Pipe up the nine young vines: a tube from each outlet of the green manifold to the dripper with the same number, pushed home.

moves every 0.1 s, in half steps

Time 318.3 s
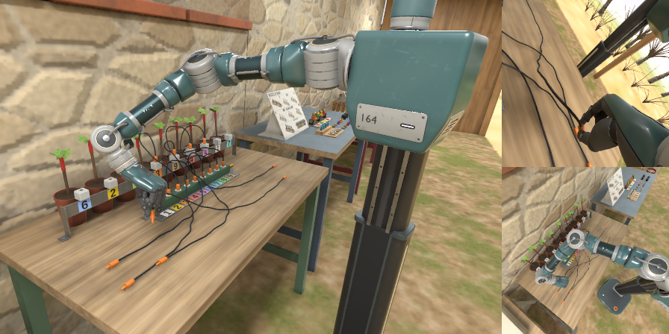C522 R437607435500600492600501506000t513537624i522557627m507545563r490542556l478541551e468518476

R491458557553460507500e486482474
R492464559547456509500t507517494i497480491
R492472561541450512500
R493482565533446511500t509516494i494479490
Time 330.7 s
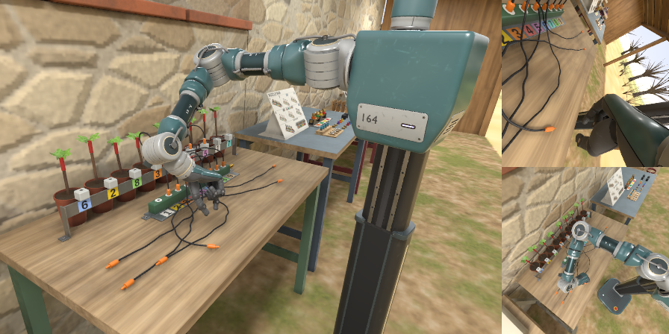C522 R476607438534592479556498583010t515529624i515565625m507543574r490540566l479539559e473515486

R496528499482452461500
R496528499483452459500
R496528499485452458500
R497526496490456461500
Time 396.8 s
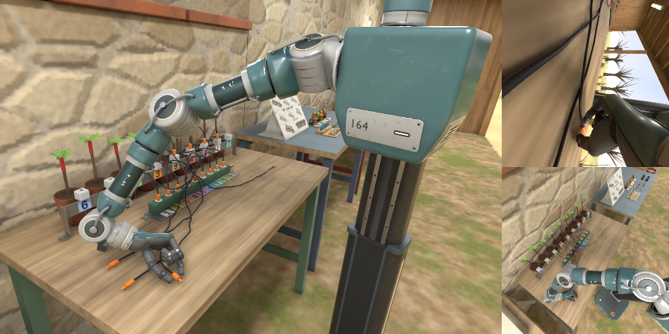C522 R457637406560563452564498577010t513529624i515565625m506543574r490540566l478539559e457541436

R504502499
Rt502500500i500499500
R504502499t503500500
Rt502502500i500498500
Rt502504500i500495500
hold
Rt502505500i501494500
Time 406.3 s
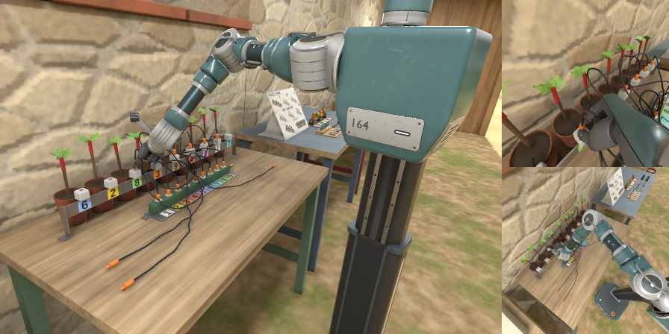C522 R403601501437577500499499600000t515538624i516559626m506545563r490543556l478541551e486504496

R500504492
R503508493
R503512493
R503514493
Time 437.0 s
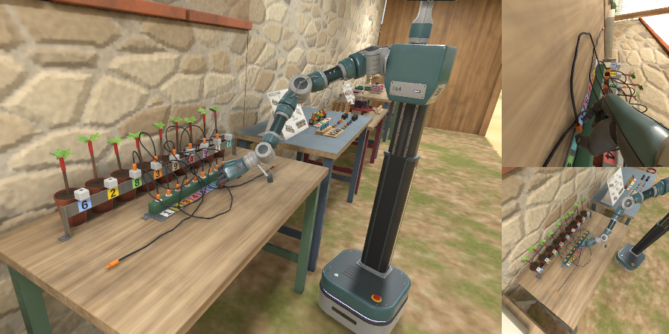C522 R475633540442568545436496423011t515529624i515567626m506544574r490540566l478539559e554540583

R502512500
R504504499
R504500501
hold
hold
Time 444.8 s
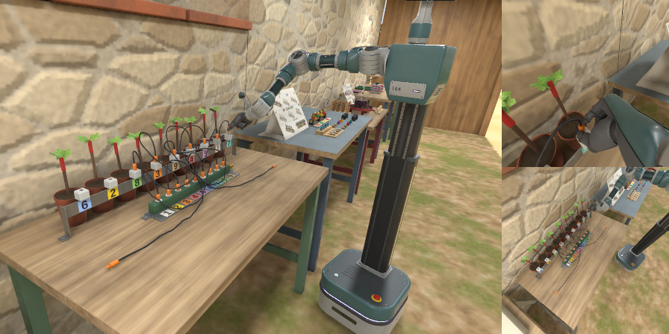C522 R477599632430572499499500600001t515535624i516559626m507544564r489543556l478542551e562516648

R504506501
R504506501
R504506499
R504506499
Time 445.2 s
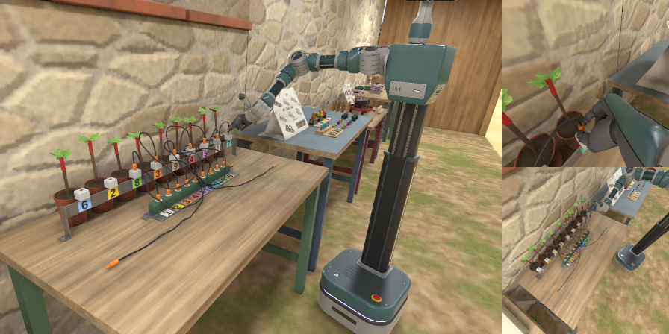C522 R477600632430572499499500600001t515535624i516559626m507544564r489543556l478542551e561516647

Rt503510497i501491497m500501499
hold
hold
R504500499t503514496i502487496
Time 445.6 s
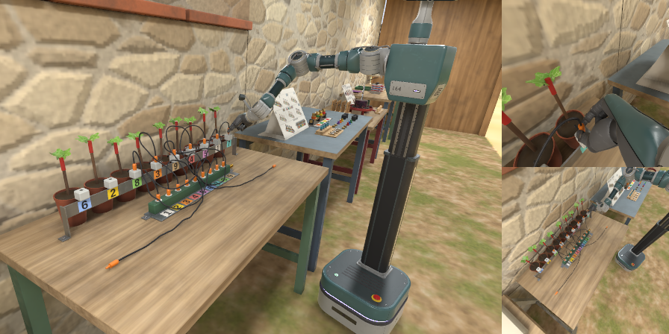C522 R477601632430572499499500600001t516535624i516558626m507545563r489543556l478542551e561516647

R504502497t503516495i502485495
R505506497t502517494i502483494
R505510497t502519493i503479492
R506512499t502522491i504476490
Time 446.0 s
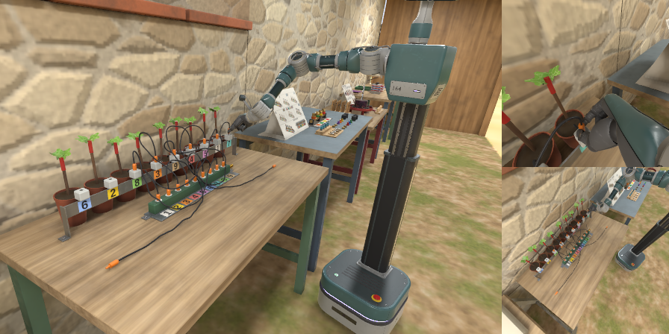C522 R478601632430572499499500600000t517537624i516559626m507545563r489543556l478542551e561517647

R504516497t502525489i505473487e494504489
Rt502528487i504471485e494500489
Rt502530485i505468483
R502504498
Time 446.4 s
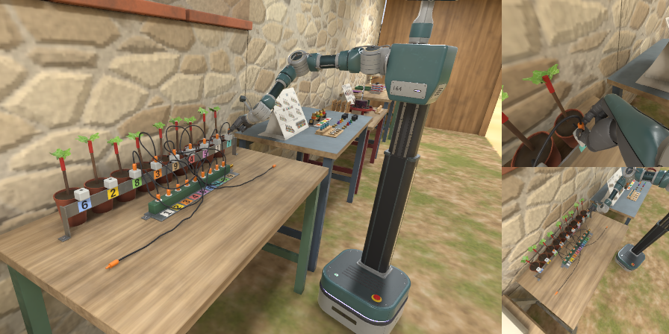C522 R478602632430571499499500600000t518537624i517558626m507545563r489543556l478542551e560517646

R500496498
Rt501529486
R502498498500500498500
hold
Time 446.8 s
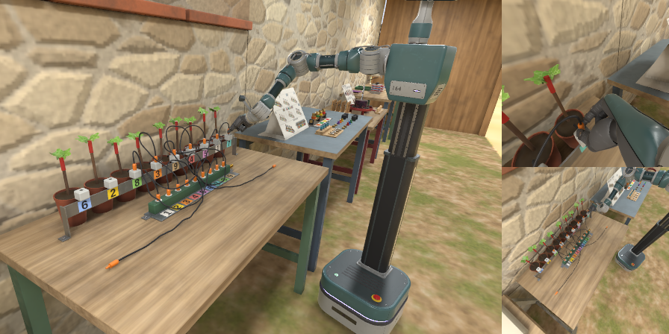C522 R477602632431572499499500600000t517537624i516558626m507545563r489543556l478542551e560516646

R504498497
hold
Rt502523490i504475489
Rt500508497i501491497
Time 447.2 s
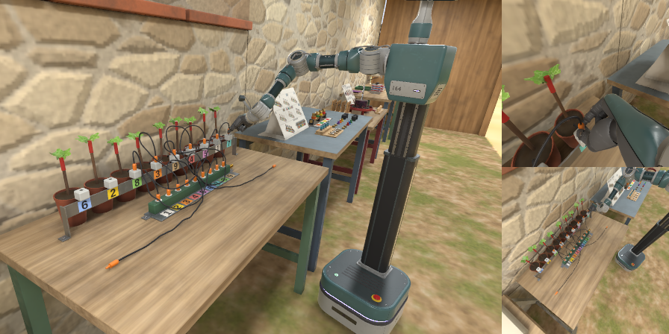C522 R477602632431572499499500600000t517537624i516558626m507545563r489543556l478542551e560516646

R502496498500500498500t500499500i500501500
R502494498499500496500t500499500i500501500
R502492500500500492500t500498500i500501500
R498486502501500475500t501498500i500501500
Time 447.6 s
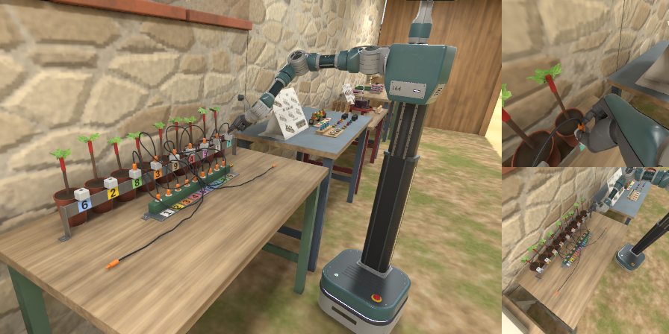C522 R477601631433574499499500600003t516535624i516561626m507545563r489543556l478542551e560516646

R495478503501500455500t500495500i499504499m500500502r500499501l500499501
R491474504501500438500t500494500m500501504r500500503l500499504
R488474502500500431500t499495500i499503499m500499505r500499504l500499503
R488480500500500433500t499498500m500498507r500499503l501499506
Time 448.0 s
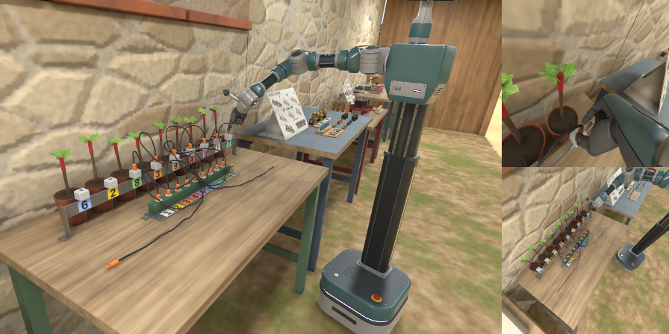C522 R476598632461592500499500600010t516530624i515564625m507546565r490542558l478540553e558515642

R491486498500498443500t499500500r501497504l501499504
R500492498501498465500i500499500m499501503r501498504l501499504
Rm499500502
R507496503500500498500m500500502r500500502
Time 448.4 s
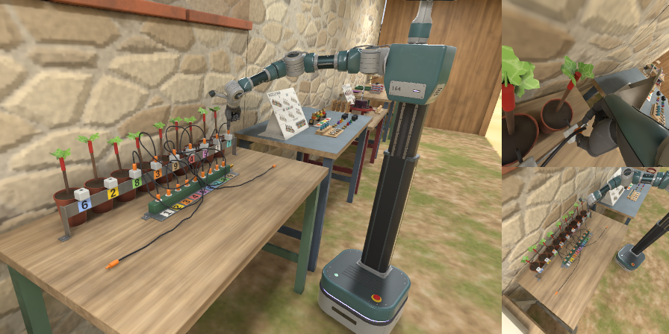C522 R476596632494600500498500600010t515529624i515565625m506544571r491540563l479539558e553516633

Rm500499503r500500502l500500501
Rm500500502
hold
hold
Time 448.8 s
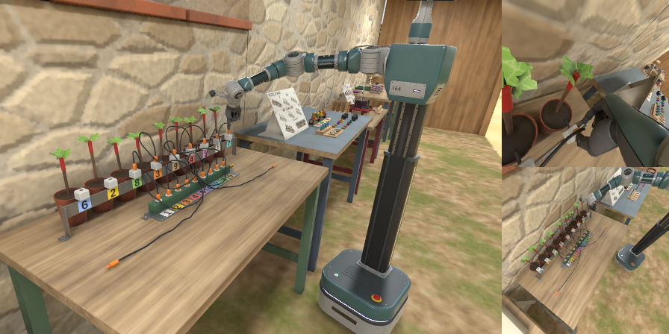C522 R476596632495600499498501600010t515529624i515564625m506543574r491540565l479539560e553516633

hold
R506498499r499500501
hold
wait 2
R502496500t500504500i500496500
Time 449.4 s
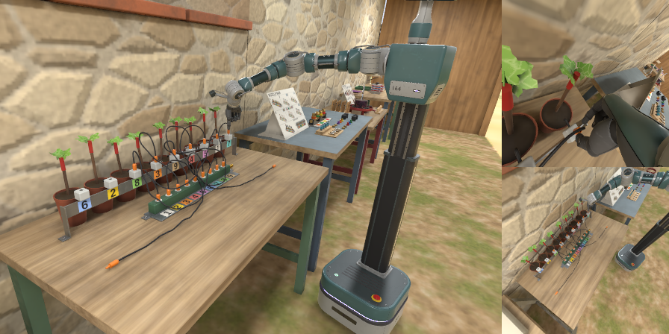C522 R476596632494600499498501600010t515529624i515564625m506544574r490540566l478539560e553516633

hold
Rt500504500i500496500
Rt500504500i501495500
hold
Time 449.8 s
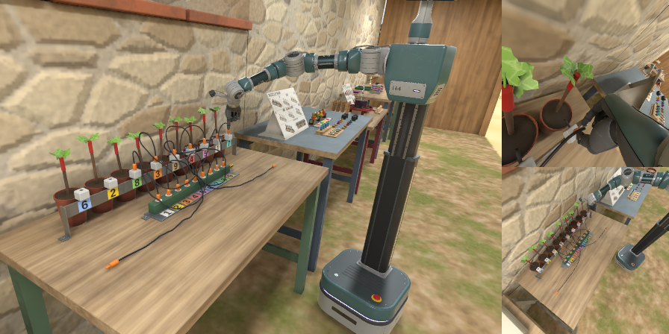C522 R476596632494600499498501600003t515533624i516560625m506544574r490540566l478539560e553516633

Rt500503500i501495500
R504500499t499504500i500495500
R504502499t500504500
R504508501t499504500i500495500
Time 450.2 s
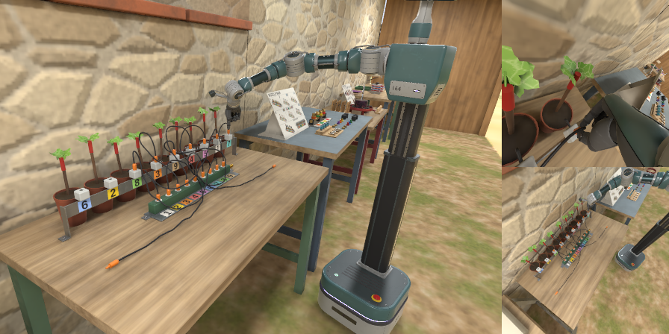C522 R476596632494600499498501600000t515537624i516554626m506544574r490540566l478539560e553517632

R504512501t500505500i501495499
R504512499t500505500i500499500
Rt501504499i501495499
Rt501509497i502489497m500500498r500501498l501500498
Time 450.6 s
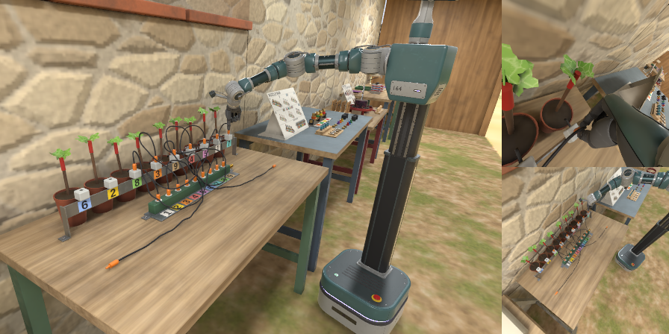C522 R476597632494600499499500600000t515538625i516555626m506544574r490540566l478539560e553517632

Rt501509497m500500497r500500497
Rm500500497l501500497
R504510499m500500497r500500497
R504512499m500500497l500500498
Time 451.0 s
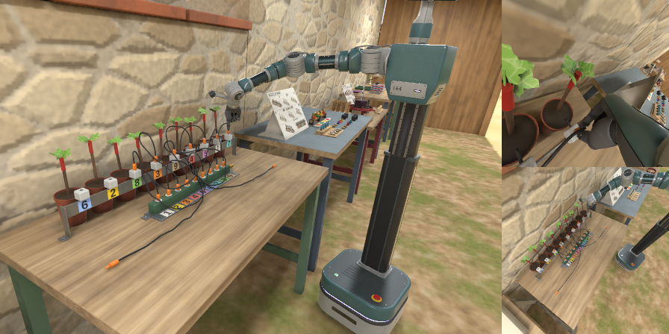C522 R476597632494600499499500600000t515537625i517553626m506544570r490540563l479539557e553517631

R504516499m500500497r500501498l500501498
R504520499r500501498
R504526499l500501498
R504528499
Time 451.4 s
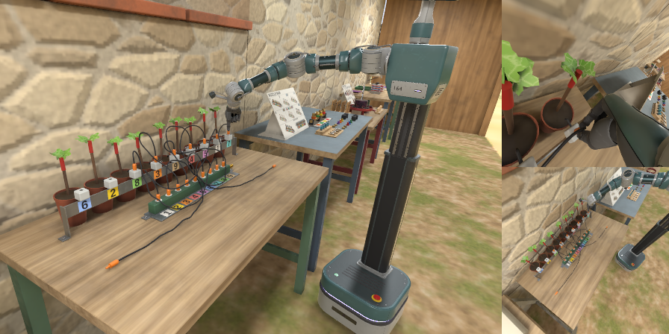C522 R476598632494600500499500600000t515537625i517553626m506544568r490541560l478540555e553518631

R504528497r500501499
hold
R503520495
R504504497
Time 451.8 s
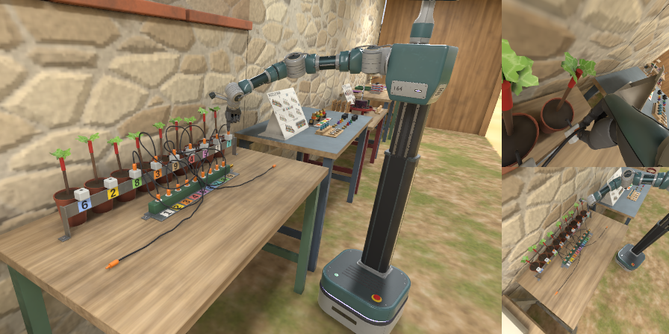C522 R476598632494600499499500600000t515537625i517553626m506544568r490541560l478541554e553518630

R504490499
R504488499
hold
Rt501511496i501489496m500500499
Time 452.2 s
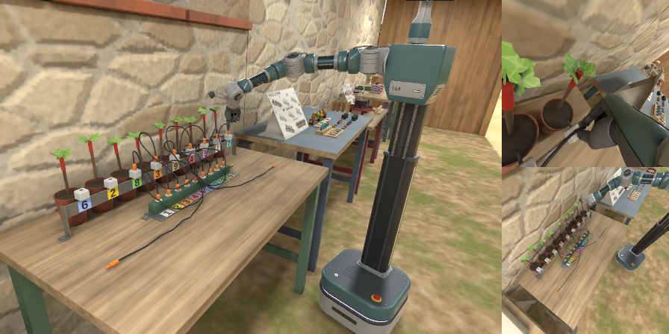C522 R475598632495600499498501600000t515538625i517553626m506544568r490541560l478541554e553517632

Rt501512496i502487496m500500498r500501499
Rt501510497i502489496m500500497r500501498l500501498
Rt500507498i501492498m500501498
R504492501t500509498r500500499l501500500
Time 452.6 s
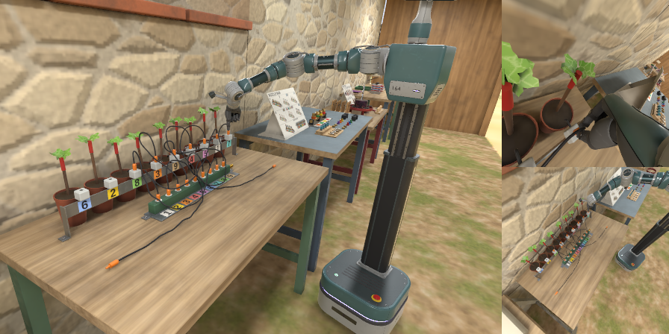C522 R476597632495600499498501600000t515537625i517552626m506544565r490542558l478541552e553517632

R504490501i500492497m500500501r500500501
R506490501
hold
Rt501511497i502490497
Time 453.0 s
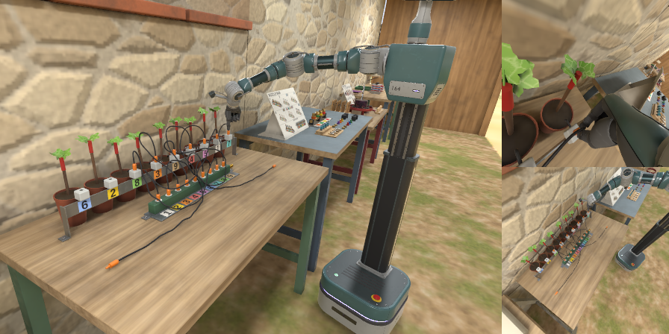C522 R476597632495600499498501600000t515537625i516552626m506544566r490542559l479541553e553517633

Rt501512496i502489496r500500499
Rm500500499l500500499
Rt501506498i501494498m500500502r500499501l500500501
Rt500497499i499504499m500500506l501499504
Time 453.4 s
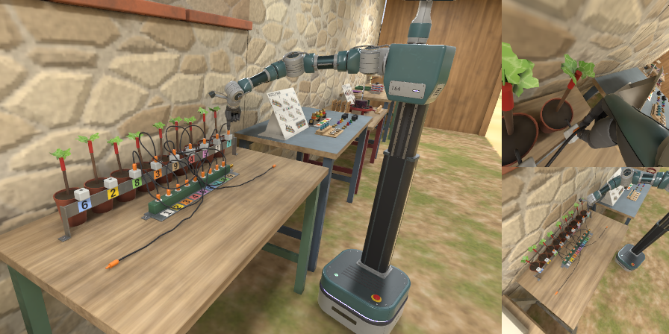C522 R476597632495600499498501600000t515538625i517553626m506544566r490542559l479541553e553517633

R504484501t500491499i498511499r500497504l500499503
R508476498t500491499i498512499m500500506r500497504
R513470495502496498500l500500502
R522466489501492494500t500497500i499504500r500500502
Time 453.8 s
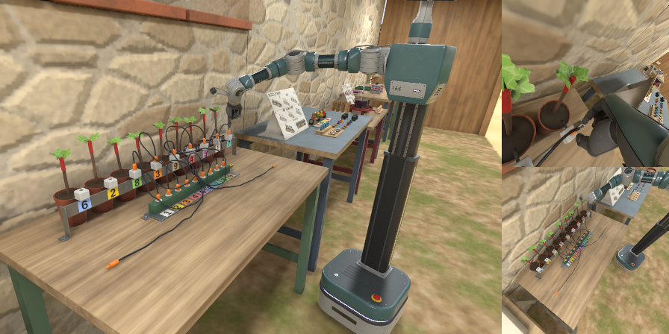C522 R477592632495600500497500600010t515529624i515565625m506544574r490538563l479540557e554515635

R543466479501486485500i500501500
R565470468502478479500r500501501l500500502
R589478455504470473500r500501501
R605486445508466468500r500501501
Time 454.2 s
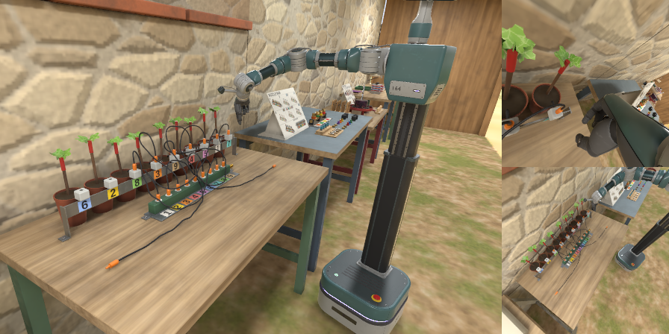C522 R492587624511599503480499598011t515528624i515565625m506544574r490540565l479540559e558512642

R612492440511462465500r500501501l500499501
R610498440515462464500
R605510443517460464500e489496486
R594526450519460463500e484504471
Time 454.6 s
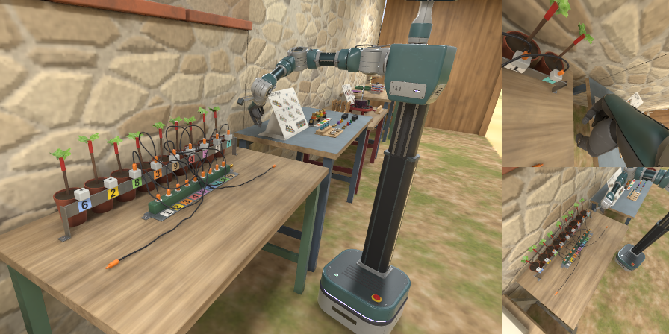C522 R512587615529594517456497590011t515528624i515565625m506544574r490540566l478539560e558511644

R581546457523458465500e476514456
R570566465527456464500
R557580472528456466500
R550586477528458470500
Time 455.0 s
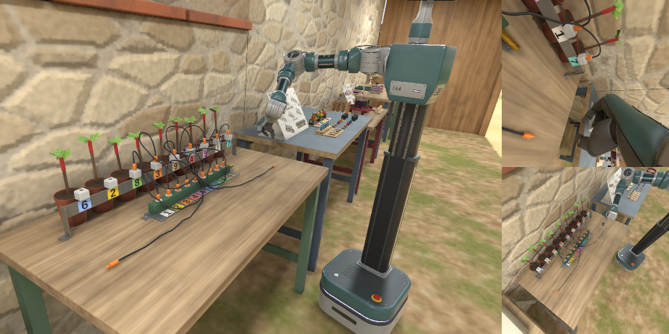C522 R528601607542577549427497568011t515528624i515565625m506544574r490540566l478539560e553516632

R543580481528462476500
R538568484525466481500
R528548488518476488500
R519530494513484493500
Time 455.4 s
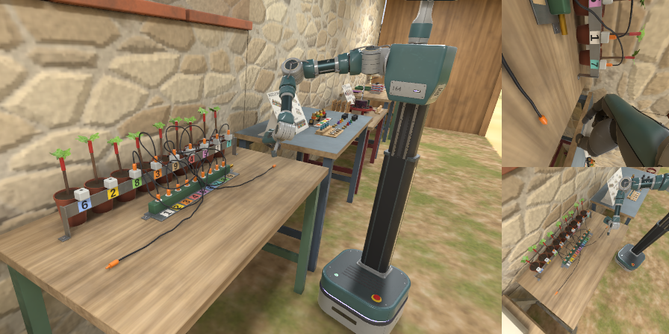C522 R534613605538562569414497551011t515528624i515565625m506544574r490540566l478539560e550525618

R510512498
hold
hold
R504500499
hold
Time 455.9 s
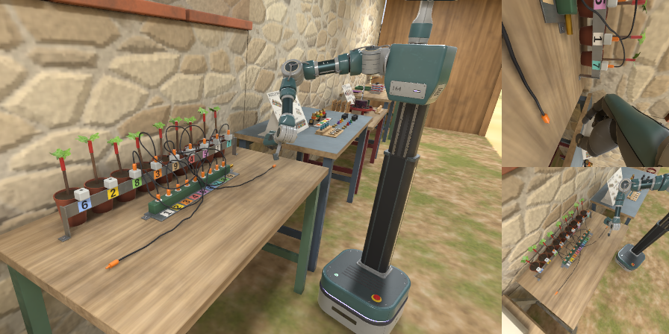C522 R535614605537560571413496549011t515528624i515565625m506544574r490540566l478539560e550526616

R504506499
R502516500500498498500
R502536498
R502558498500496500500
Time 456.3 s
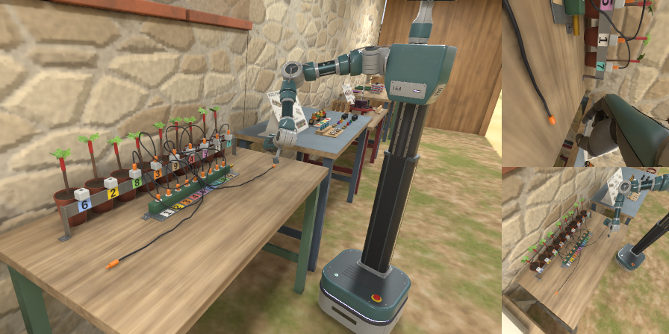C522 R535618605537560571412497548011t515528624i515565625m506544574r490540566l478539560e550528614

R502568498
R502568498
R502556498498498502500
R504544499
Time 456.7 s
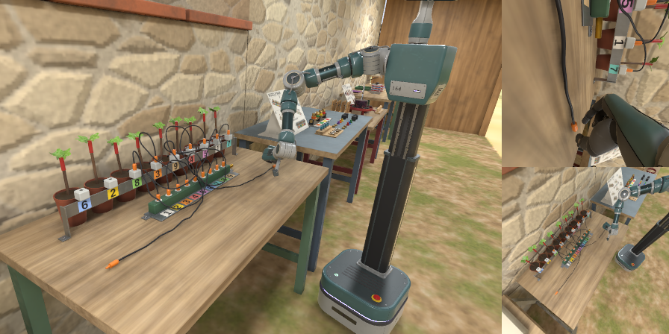C522 R534633604535560571411497546011t515528624i515565625m506544574r490540566l478539560e552537607

R502530500
R502518500
R502508500500500500500
hold
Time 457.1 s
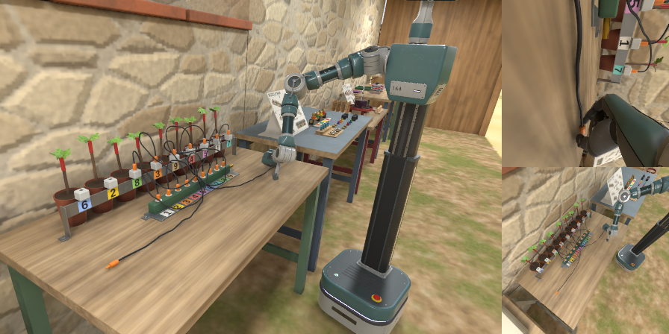C522 R534637604535560572411497546010t513529624i515565625m506544574r490540566l478539560e553540605

hold
Rt502503500i500498500
Rt502509498i501492498m500500498r500500498l501501498
R504502501t503516496i502486496m500500497r500500497
Rt503517495i503484495m500500497l501500497
Rm500500497r500500497l501500497
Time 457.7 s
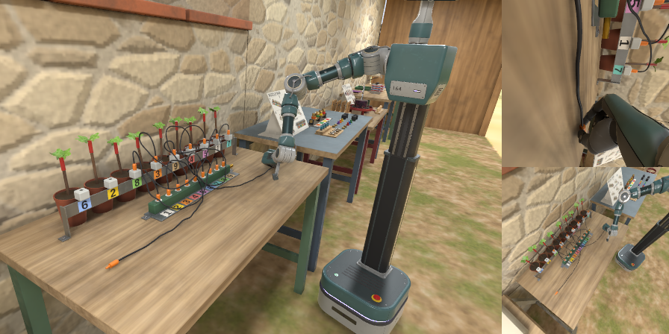C522 R534637604535560572411497546000t514537622i516560624m506544571r491540563l479540558e553540605

R504502499i502486495m500500497r500500497
Rm500500497l500500498
Rt502511496i502486495m500500497r499500497l500500498
Rm500500497l500500498
hold
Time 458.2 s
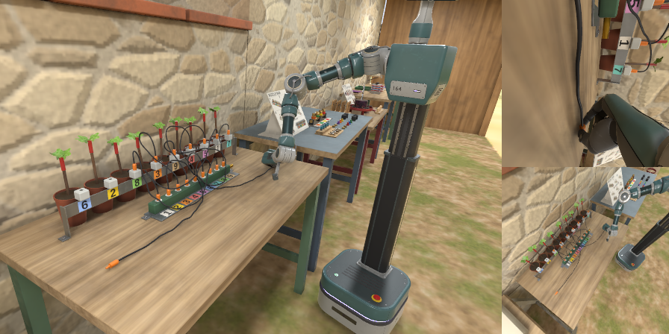C522 R534637604535560572411497546000t514537622i516560624m506544566r490540559l479540554e553540605

Rm500500497r500501498l500501498
R504496499
R504488499
R502470500498500500500i503486495m500501498r500501499l500501498
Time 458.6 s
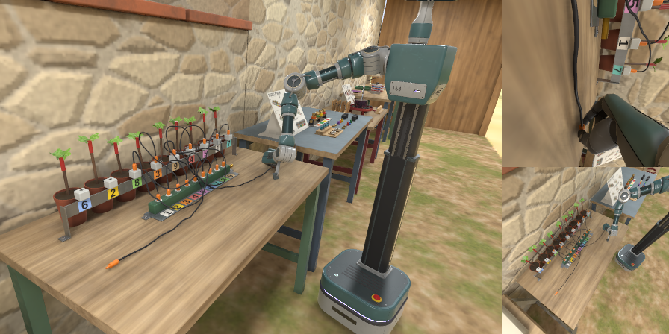C522 R534636604535560571411497546000t515537623i516559624m506544564r490541557l479541552e553540606

R500454500495502503500t501507498i501491497r500501499
R498440500487508507500t501502500i501496499
R494432501476516513500r500501499
R490428500468522521500t501505499i501494499r499502499
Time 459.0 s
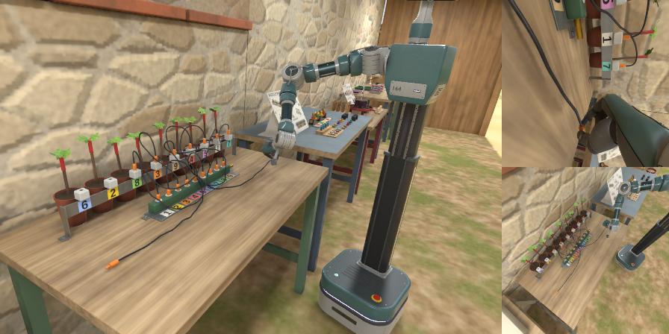C522 R533624603535571561415497553002t515535624i516559624m507545563r490542556l478541551e551530615

R487428499459528529500t501508498i501493498
R487428497456532534500t501510497i501491497
R485430499454534536500t501512496i501489496
R487432499455534540500t502513495i502488495
